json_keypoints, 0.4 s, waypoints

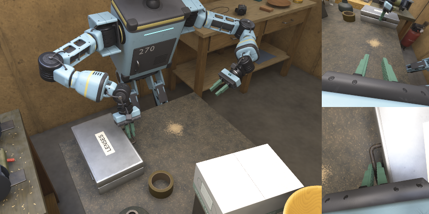R 460 -327 71, 25 0 -97, 0 -100 0, 10. L 470 139 147, 0 -88 -47, -100 0 0, 34. Base. Camera 1237 -621 930, -66 38 -65, 50 86 0
{"right": {"points": [429.3, -327.1, 187.1, 459.5, -312.3, 71.0, 459.6, -342.0, 71.0]}, "left": {"points": [470.3, 245.0, 203.5, 442.7, 139.3, 147.0, 496.9, 139.1, 146.8]}, "base": [0.0, 0.0, 0.000]}

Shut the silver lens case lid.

{"right": {"points": [430.2, -326.7, 185.5, 460.5, -313.3, 69.4, 460.6, -340.3, 69.4]}, "left": {"points": [470.6, 245.1, 203.3, 442.9, 139.4, 146.8, 497.1, 139.2, 146.6]}, "base": [0.0, 0.1, 0.000]}
